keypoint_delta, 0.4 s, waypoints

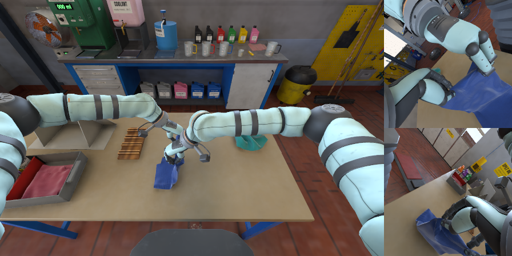R -60 474 280, 0 100 1, -100 0 0, 0, tips 14 37 102, 17 49 105, 4 48 105. L -61 473 369, 0 100 0, -100 0 0, 0, tips 15 -38 102, 18 -50 105, 4 -49 104. Base. Head 0 45. Camera 1504, 0 72 69, 100 0 0

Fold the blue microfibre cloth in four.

R535542499506501498497501498t504528483i499478489m500489495 L536542497499501501499501502t503472482i497523488m500511494 B500500500
